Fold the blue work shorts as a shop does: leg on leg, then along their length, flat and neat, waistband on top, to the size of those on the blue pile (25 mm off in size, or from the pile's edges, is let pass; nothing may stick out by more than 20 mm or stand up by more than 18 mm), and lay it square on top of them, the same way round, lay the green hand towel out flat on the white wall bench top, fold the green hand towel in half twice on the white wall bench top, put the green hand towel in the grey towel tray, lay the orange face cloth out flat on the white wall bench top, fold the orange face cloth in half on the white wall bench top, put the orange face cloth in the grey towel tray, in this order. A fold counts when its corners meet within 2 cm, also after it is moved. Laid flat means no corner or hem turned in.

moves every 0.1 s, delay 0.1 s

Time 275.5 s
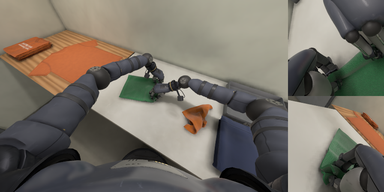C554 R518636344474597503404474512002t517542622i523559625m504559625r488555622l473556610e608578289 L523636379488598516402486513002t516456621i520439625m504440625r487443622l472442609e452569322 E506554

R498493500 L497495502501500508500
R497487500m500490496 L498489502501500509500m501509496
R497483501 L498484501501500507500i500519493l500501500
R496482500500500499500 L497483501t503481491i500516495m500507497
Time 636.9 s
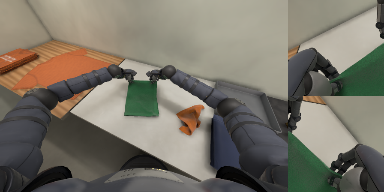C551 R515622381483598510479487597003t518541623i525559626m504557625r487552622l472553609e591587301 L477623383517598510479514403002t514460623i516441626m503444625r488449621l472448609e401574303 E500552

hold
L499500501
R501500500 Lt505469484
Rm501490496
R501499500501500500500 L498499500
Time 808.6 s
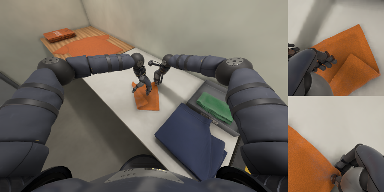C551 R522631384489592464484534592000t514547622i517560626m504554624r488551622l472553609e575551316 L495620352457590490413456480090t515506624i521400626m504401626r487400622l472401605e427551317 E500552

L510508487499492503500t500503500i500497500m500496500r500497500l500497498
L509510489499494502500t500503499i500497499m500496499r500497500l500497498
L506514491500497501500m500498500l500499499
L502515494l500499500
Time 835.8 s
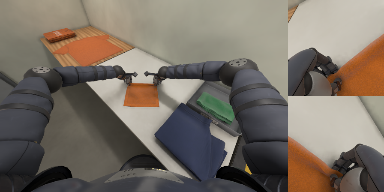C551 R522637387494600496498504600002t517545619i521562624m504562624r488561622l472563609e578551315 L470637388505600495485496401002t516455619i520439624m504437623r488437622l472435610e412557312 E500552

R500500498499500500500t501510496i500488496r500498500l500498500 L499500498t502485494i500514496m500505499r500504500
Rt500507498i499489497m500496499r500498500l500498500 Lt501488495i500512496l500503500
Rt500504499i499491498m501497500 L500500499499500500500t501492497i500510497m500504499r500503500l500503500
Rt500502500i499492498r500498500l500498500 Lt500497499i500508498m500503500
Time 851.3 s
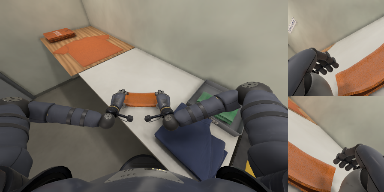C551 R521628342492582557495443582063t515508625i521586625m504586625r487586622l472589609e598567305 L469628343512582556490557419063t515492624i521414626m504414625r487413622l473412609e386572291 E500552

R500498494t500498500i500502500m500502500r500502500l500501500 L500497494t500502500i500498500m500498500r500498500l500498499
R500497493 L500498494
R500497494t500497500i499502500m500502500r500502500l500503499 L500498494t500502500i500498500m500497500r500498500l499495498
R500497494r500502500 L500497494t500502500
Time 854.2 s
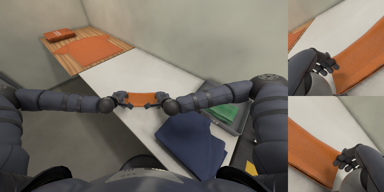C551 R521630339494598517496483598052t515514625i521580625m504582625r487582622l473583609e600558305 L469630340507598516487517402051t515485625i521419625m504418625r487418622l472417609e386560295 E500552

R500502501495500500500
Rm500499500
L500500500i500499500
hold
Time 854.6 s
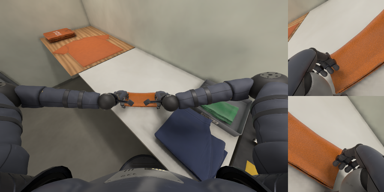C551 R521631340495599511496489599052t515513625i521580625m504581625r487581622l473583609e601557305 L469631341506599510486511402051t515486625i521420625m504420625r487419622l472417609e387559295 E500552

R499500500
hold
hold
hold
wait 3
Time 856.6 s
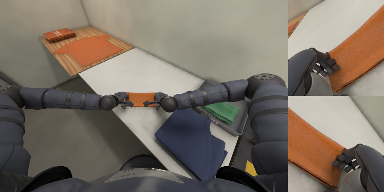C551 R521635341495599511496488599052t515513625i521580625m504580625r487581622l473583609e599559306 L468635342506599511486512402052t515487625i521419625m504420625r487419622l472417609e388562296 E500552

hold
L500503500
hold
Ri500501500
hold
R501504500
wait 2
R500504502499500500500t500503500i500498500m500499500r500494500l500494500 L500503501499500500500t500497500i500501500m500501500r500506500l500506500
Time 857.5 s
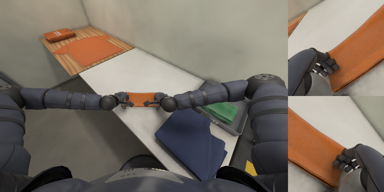C551 R521636341494599511496489599052t515513624i521580625m504580625r487581622l473583609e599559306 L469635342506599511486511402052t515487625i521419625m504420625r487419622l472417609e388562296 E500552

R500504503498500500500t500511499i500494500m500497500 L500504503498500500500t501489499i500505500m500503500
R500504504t502523496i500488499m500494499 L501504504t501478496i500511499m500506499
R500504504501500500500t502526494i500486498m500492498r500497500l500497500 L501503504501500500500t502474494i500513498m500507498r500503500l500502500
R500503502t503530490i500482496m500489498r500495500l500495500 Lt502471491i499518496m500511498r500505500l500505500
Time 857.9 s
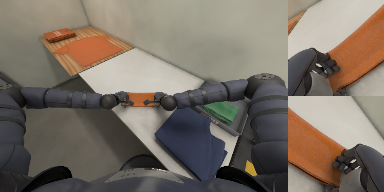C551 R521636343494599510496489599026t516532622i521571625m504575624r487575622l473577609e599559306 L469636343506599510486511402027t516468622i521428625m504425624r488425622l472423609e388562296 E500552

R501502501501500500500t502523491i500483496m500489498r500493500l500494500 L500502501501500500500t502479493i499516497m500510499r500506500l500506500
R501502501501500500500t501514495m500491499r500492500l500493500 L500502502i500513497m500509499r500506500l500507500
R501502502501500500500t500506499i499491498m500494500r500493500l500493500 L500502503501499500500t500494498i500509498m500508499r500507500l500507500
R500502503501500500500t499503501i499492499m500496501r500494500l500494500 L500502503502499500500t499497500i500507499m500506500r500506500l500506500
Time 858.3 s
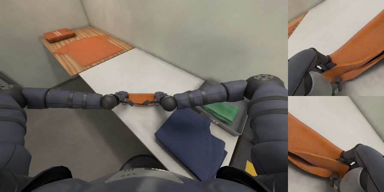C551 R521636343494599512496487599004t518546618i521564623m504565623r487567622l472569609e599560306 L469636344507599512486513402004t518455618i521437623m504434623r488433622l472431609e388562297 E500552

R500502503502501500500t499501501r500495500l500495500 L500502502502500500500t499499501r500505500l501505500
R501503503502501499500t499499501i500493499r500496500l500496500 L500502502m500504500r500504500l501504500
R501503503501500499500t499496502i500494499r500496500l500496500 L499502502501500500500t498501501i500504499r500504500l500504500
R501503502501500500500t499494503i500497500m500499501 Lt498504502i500502500m500502500l500503500
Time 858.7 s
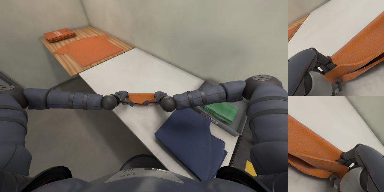C551 R521636345495599515496485599004t517544619i521562625m504562624r487561622l472563609e599560306 L469636345507599515486515402004t518457620i520439624m504437624r488438622l473437609e389563297 E500552

Rt498492503i500498500m500500501 L500503501t498506502i500500501
Rt498493503i500499500r500499500l500499500 Lt498506502m500500501r500501500l500501500
Rr500498500l500499500 Lt499505502i500499501r500502500l500501500
Rt499496501i500501500 Lt499505502i500498501
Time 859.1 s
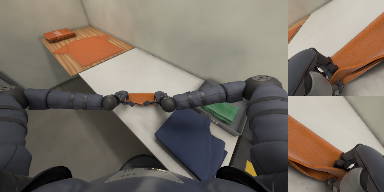C551 R521636345494599516496484599011t516535623i521561625m504562624r487559622l472561609e599561306 L469636345507599515486516402008t516462622i520440625m504438624r487440622l472439609e389563297 E500552

Rl500499500 Ll500501500
Rt500498501l500499500 L499503500m500500501r500501500l500502500
hold
Lr500501500
R501503501500500500500t500504499i500498500m500499501 L500503501501500500500t499504501r500499500l500499500
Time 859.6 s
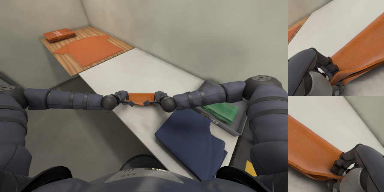C551 R521636345494598516496483599014t515533624i521562625m504562624r487558622l472560609e599561306 L469636345507599515486516402010t516464623i520439625m504438625r487442622l472441609e388563296 E500552

R501503502501500500500t501509497i500495499m500498500 Lt499503501i501501500m500502500r500498500l500497500
R501503502502500500500t502519493i500490497m500496499 L500503501502500499500t500497499i500503499m500501500r500501500l500501500
R501503502t503524489i499487495m500494498r500499500l500499500 L500504502502500499500t501487496i500508498m500503499e500501500
R500502501501500500500t502521491i499488496e499499501 Lt502478492i499511496m500505498
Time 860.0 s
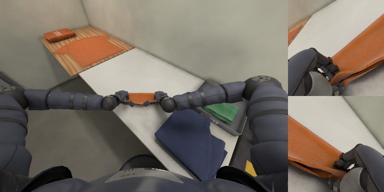C551 R521636345494598519496481598005t516539622i521559624m504559624r487558622l472560609e599561306 L469636346508598518486519403008t516463623i521441625m504440625r487442622l472440609e388564296 E500552

R500502501t502518492i499489496e497497502 Lt502482493
Rt502517493r500499500l500499500e498499501 Lt501486495i500508497r500501500l500501500
Rt502518492i500488496r500499500 L499503500t501486494i500509497r500502500
Rt504526487i500484494m500493498l500499500 Lt503476488i500515494m501508497
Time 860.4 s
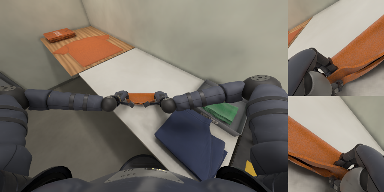C551 R520636346494598520496480598004t516540622i521559624m504559624r487556622l472558609e598561306 L469636346508598519486520403002t517458622i521442624m504440624r487444622l472442609e389564296 E500552

Rt504527486i499483493r500499500 Lt503474486i499516493m501509497l500501500
Rm501492497l500499500 Lt503474486i499517493
Rt504527486i499482493r500499500l500499500 Lt503474486m501509497r500501500
Rt504527486r500499500 Lt503474486m501510497l500501500
Lt503473486i500518493r500501500
Rt504528486i499481493m500492497r500499500l500499500 Lm500510496r500501500l500502500
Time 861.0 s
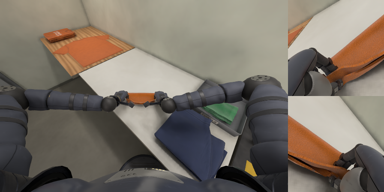C551 R521636346494598520496480598003t516541622i521559625m505558624r487555622l472557609e598561306 L469636346508598519486520403001t517458622i521442625m505441625r488446622l472444609e388564296 E500552

Lr500501500
Rr500499500 Lt502472485i497518492m500511495r500502500
Ri500480492m500491497r500498500l501499500 Lm500511496
Rt504529485
Rl500499500
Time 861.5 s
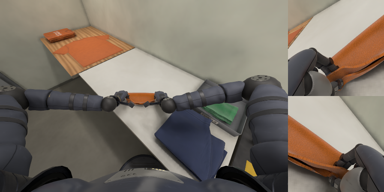C551 R520636346494598520496480598002t516541622i521559625m504557625r487553622l473556609e598561306 L469636346508598519486520403000t517457622i522442625m503442625r488448622l472445609e388564296 E500552

Ri499479492m500491496l500499500 Li498519492l501501500
Rl500499500
hold
Rt503530484m501490496r500499500l500499500
Li497519492
Lm501511495
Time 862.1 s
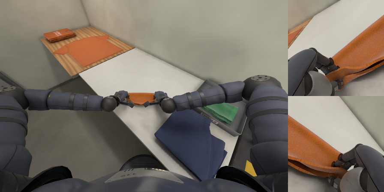C551 R520636346494598520496480598002t517541623i524558626m504557624r487552622l472554609e598561306 L469636346508598519486520403000t517456622i523443625m503442625r488448622l473446609e388564296 E500552

Lr500501500
Lt501472485l500501500
hold
hold
Lm501511496
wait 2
Lr500501500
Lt501472484i494519492
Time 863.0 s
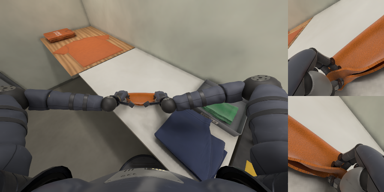C551 R521636346494598520496480598002t517541623i524558626m504557625r488552622l472554609e598561306 L469636346508598519486520403000t519456622i526444625m504443625r488450622l473447609e388563296 E500552

R500503500500500500500 L500503499500500500500
R500501500503500500500 L500502499503500500500l500501500
R500499499505501500500 L499500499506500499500t500471484m500511495
R501497499507501500500t503531484 L499497499507499499500
R500495499507500500500l500499500 L500496499507499499500
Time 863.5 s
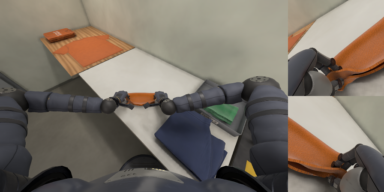C551 R521635345494596526497473596002t517541623i524558626m504557625r488552622l472554609e599562306 L469635346508596526487527405000t520455622i527445626m504448624r488450622l473448609e388566295 E500552

R500495500507500500500 L500495499507500499500m501507497r500501500l500501500
R500495500507500500500i495479491m500489495r500499500 L500495500507500499500i492519491
R500495500507500500500 L500495500507500498500t500471484
R500495500508500500500 L500495500508500498500
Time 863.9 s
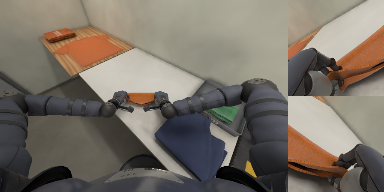C551 R521633346494593536497463593001t514542623i516559626m503556625r487551622l472553609e599564305 L469633346510593536488537408000t520455622i528445625m504449623r488451622l473449609e386568293 E500552

R500495500508500501500 L499495500508500499500
R500494500507500501500i504477491e497501501 L500495500507500499500
R500494501507500500500 L500494501507500499500
R499495501506500500500t505530484 L500495501506500499500
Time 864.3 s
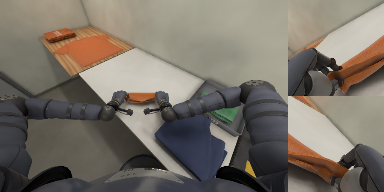C551 R521630346493588547497453588000t516542623i520560626m503556625r488551622l472553609e598565305 L469630347511588546488547413000t520454622i528445626m504449624r488451622l473449609e386570291 E500552

R500497500l500499500 L500497500t500472484e500498501
R500499500501500500500 Le501497502
R501500500
hold
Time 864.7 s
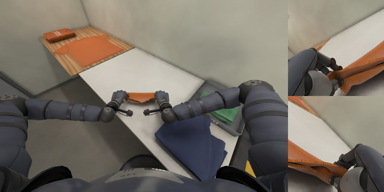C551 R521629347494587549497451587000t517542623i521560626m504556625r488551622l472552609e598566305 L469629347512587548488549414000t520454622i528445626m504449624r488451622l473449609e386570291 E500552

hold
hold
L500501500
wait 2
R500503500497500500500 L500502500497500501500
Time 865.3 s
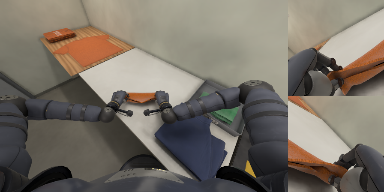C551 R521629347494587549497451587000t517542623i521560626m504556625r488551622l472552609e598566305 L469629347512587548488549414000t520454622i528445626m504449624r488451622l473449609e386570291 E500552

R500505500494500500500 L500505500494500501500
R500506500492500500500 L500506500493500501500
R500505500492500500500 L500505500492500501500
R500505499492500499500 L500504500492500501500
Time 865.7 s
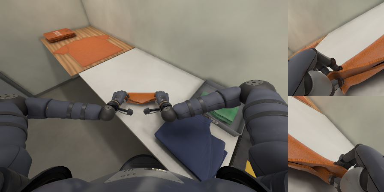C551 R521632346494591541497459591000t517542623i521559626m504556625r488551622l472552609e599565305 L469632347511591541488542410000t520454622i528445626m504449624r488451622l473449609e386569292 E500552

R500505499492500499500 L500505499492500501500
R500505500492500500500r500499500 L500506499492500501500
R500505500492500500500t503531483e498493502 L500505500492500501500
R500505500492500500500 L500505500492500501500
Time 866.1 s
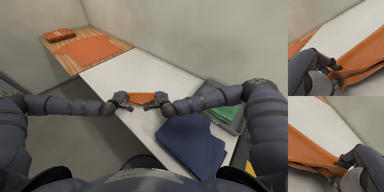C551 R521634346494595530497470595000t517542623i521559626m504556625r487550622l472552609e599562306 L469634346509595529487530406000t520454622i528445626m504449624r488451622l473449609e387566294 E500552

R500504500492500500500t503530484 L500505500492500501500i492519492
R500502501493500500500t501523489i499482493m501493497r500502500l500502500 L500502501494500501500t499480490i492515494m500503498r500498500l500498500
R500500501495500500500t499506497i500493497m501500499r500507500l500506500 L500500501495500501500t498497498i495507497m500497500r500493500l499494500
R500500500495500500500t498492501i500501499m500505500r500511500l500510500 L500501500495500501500t499513502i499496499m500490502r500490500l500491500e504492505
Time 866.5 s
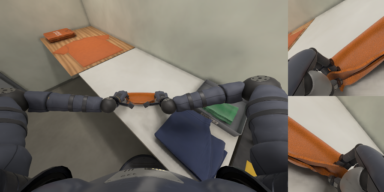C551 R521635346494598520497480598001t517542623i521559626m504556625r488551622l472553609e598560306 L469635346508598520487521403000t517453622i522443626m504449623r488450622l473448609e388564295 E500552

R500501499495500500500r500508500l499508500 L500501499495500501500i499498499m500492502l500493500
R501500498495500500500t498487501i499506499m500509500r500509500l500507500 L500501498495500501500t497520503i498493499m500485503r500491500l500491500
R501500497496500499500i499504500m500507501r500505500l500505500 L499500498496500501500t496516502i498497499r500495500l500494500
R500500497496500499500t499491501i499509500m500511501r500507500l501508500 L499501497496500500500t497518501i498493499m501483502r500492500l500491500
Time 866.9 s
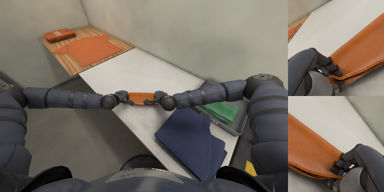C551 R521635345494599513497487599016t515531624i521563625m504562624r487562621l472563609e599559306 L469636345507599513487513402014t516468624i521435626m504441624r488439622l472438609e389561297 E500552

R500500497497500500500t500497500i500507500m500508501r500505500 L499501497497500500500t499505500i499498499r500495500l500495500
R500500498498500500500t500496500i500509499m500510500r500507500l500507500 L499500497498500500500t501503500i499495499m501483502r500493500l500492500
R500501497498500500500i500507499m500507500 L500500497498500501500t501500500m501484502r500494500l500494500
R500500497498500500500t500495500i500508500m500509500r500506500l500506500 L500500498498500501500t501502500i499498498m501483501r500494500l500493500
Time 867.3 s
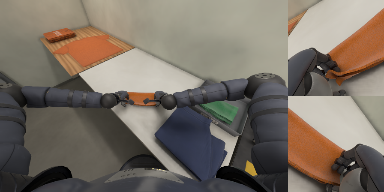C551 R521635343495599509497491600032t515525624i521572625m504573625r487569622l472571609e599558306 L469636344507599509487509401035t514477624i521424626m504430624r488431622l472429609e389561297 E500552

R500500497498500500500t500494500i500504501m500508500r500505500l500506500 L500501498498500500500t500505500i498500498m501484501r500494500l500494500
R500500497t500494500m500508500r500505500l500506500 L500501497m501486501r500495500l500495500
R500500497499500500500t500494500i500502501m500507500r500506500l500506500 L499500496499500500500t500507500i498500499m501486500r500493500l500494500
R500501497t500495500i501502500r500505500l500505500 L499500497m501492500r500495500
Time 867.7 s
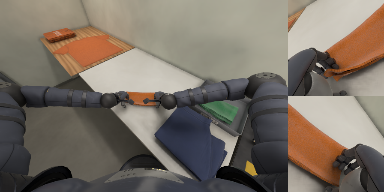C551 R521635342495600507497493600046t515519624i521578625m504582625r487575622l472578609e599558306 L469636342506600506486507401049t515482624i520421624m505414625r487424622l472422609e388560296 E500552

R500501497t501494500i501504500m501505500r500506500l500505500 L500500497t500505500i500497501m500494500r500495500l500495500
R501501497 L500501497m500499500
R501500497i500503500m500502500r500502500 L500501497m500502500
Rt500499500m500500501 Lm500504501
